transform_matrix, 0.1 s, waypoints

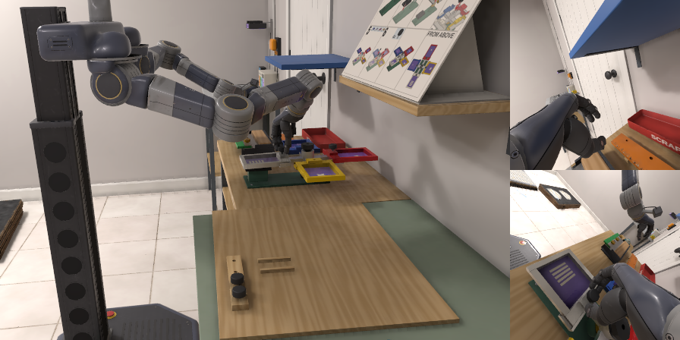R 541 -17 109, 0 -1 -100, -29 96 -1, 26, tips 15 27 124, 24 69 125, 6 67 125, -10 40 66, -21 39 59. L 562 433 158, 60 28 -75, -28 -80 -53, 33, tips 15 -23 124, 24 -71 125, 7 -71 125, -10 -41 66, -21 -39 60. Base. Camera 228 -1477 517, 14 94 -31, 99 -16 -2
right matrix: -0.956 -0.293 -0.001 0.541 -0.293 0.956 -0.007 -0.017 0.003 -0.007 -1.000 0.109; gripper: 0.026; thumb: 0.015 0.027 0.124; index: 0.024 0.069 0.125; middle: 0.006 0.067 0.125; ring: -0.010 0.040 0.066; little: -0.021 0.039 0.059
left matrix: 0.748 -0.281 0.601 0.562 -0.526 -0.803 0.280 0.433 0.404 -0.526 -0.749 0.158; gripper: 0.033; thumb: 0.015 -0.023 0.124; index: 0.024 -0.071 0.125; middle: 0.007 -0.071 0.125; ring: -0.010 -0.041 0.066; little: -0.021 -0.039 0.060
base: 0.000 0.000 0.000

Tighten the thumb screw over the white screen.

right matrix: -0.874 -0.486 0.001 0.541 -0.486 0.874 0.000 -0.017 -0.001 -0.001 -1.000 0.109; gripper: 0.023; thumb: 0.015 0.031 0.124; index: 0.024 0.068 0.125; middle: 0.006 0.068 0.125
left matrix: 0.752 -0.285 0.595 0.563 -0.524 -0.806 0.276 0.434 0.401 -0.519 -0.755 0.158; thumb: 0.014 -0.023 0.124; index: 0.024 -0.070 0.125; middle: 0.007 -0.070 0.125
